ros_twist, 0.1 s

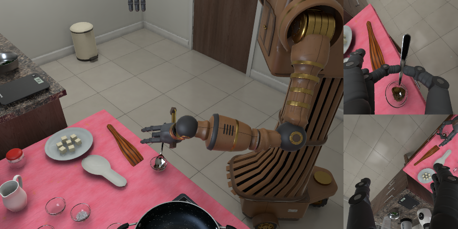R 665 32 528, 0 0 -100, 0 100 0, 126, tips 0 -75 145, 23 74 147, 0 74 147, -23 74 147. L 571 334 90, 41 -54 -74, -91 -21 -35, 3, tips 0 13 129, 23 -78 145, 0 -7 132, -23 -78 145. Camera 485 1210 921, 4 -78 -63, -100 -4 -1

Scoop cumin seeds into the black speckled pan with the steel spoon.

right_twist: {linear: {x: 0.000, y: 0.000, z: 0.000}, angular: {x: 0.00, y: 0.00, z: 0.00}}
right_gripper: {position: 0.126}
right_thumb: {thumb_x: 0.000, thumb_y: 0.000, thumb_z: 0.000}
right_index: {index_x: 0.000, index_y: 0.000, index_z: 0.000}
right_middle: {middle_x: 0.000, middle_y: 0.000, middle_z: 0.000}
right_ring: {ring_x: 0.000, ring_y: 0.000, ring_z: 0.000}
left_twist: {linear: {x: 0.000, y: -0.020, z: -0.045}, angular: {x: 0.64, y: -0.18, z: -0.04}}
left_gripper: {position: 0.001}
left_thumb: {thumb_x: 0.000, thumb_y: 0.000, thumb_z: 0.000}
left_index: {index_x: 0.000, index_y: 0.000, index_z: 0.000}
left_middle: {middle_x: 0.000, middle_y: 0.000, middle_z: 0.000}
left_ring: {ring_x: 0.000, ring_y: 0.000, ring_z: 0.000}
